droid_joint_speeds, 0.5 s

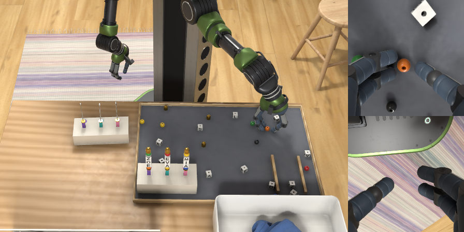R joints -21 -12 37 14 -64 10, 73 -198 548, 0 -1 -100, 100 0 0, 27, tips 0 -23 145, 12 22 147, -12 22 147. L joints 69 -7 99 -24 -59 -140, 182 602 845, 0 0 -100, -22 97 0, 20, tips 0 19 145, 12 -18 147, -12 -18 147. Torso joints 726. Base. Camera 1283 1043 2102, -54 -42 -73, -63 78 2

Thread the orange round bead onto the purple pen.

[0.00, 0.00, 0.00, 0.00, 0.00, 0.00, 0.78, 0.000, 0.000, 0.000, 0.000, 0.000, 0.000, 0.000, 0.000, 0.000, 0.00, 0.00, 0.00, 0.00, 0.00, 0.00, 0.98, 0.000, -0.017, 0.002, 0.000, 0.021, 0.000, 0.000, 0.018, 0.000, 0.000, 0.000, 0.000, 0.000]
